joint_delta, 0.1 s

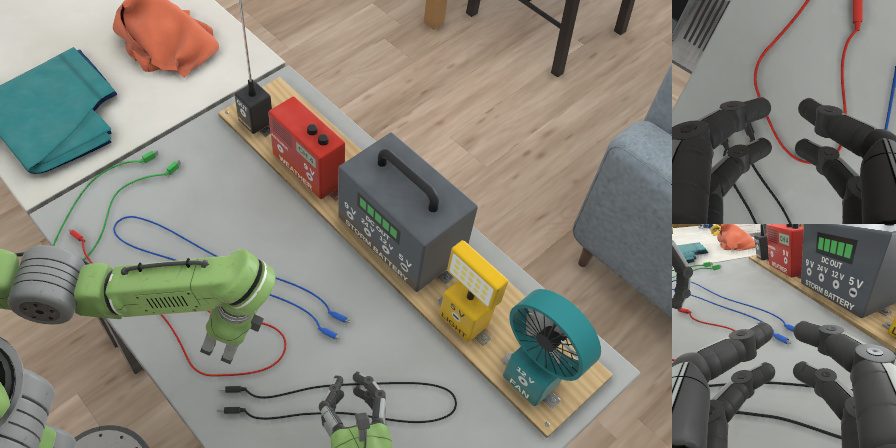R joints 45 -5 67 18 117 -127 30, 517 -307 135, 49 83 -27, 86 -51 0, 15, tips 18 -15 146, 18 16 147, -18 15 147, -18 -16 147. L joints -43 9 59 37 98 165 -3, 420 -89 112, -10 24 -97, 86 51 4, 20, tips 18 18 147, 18 -18 146, -18 -18 146, -18 18 146. Torso joints 681. Base. Camera 182 -676 1331, 36 44 -82, 77 -64 0

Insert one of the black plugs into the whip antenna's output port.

R500499501500500501500501t500500500i500500500m500500500r500500500 L490539493429541503611500t500500499i500500500m500500500r500500500 B500500500
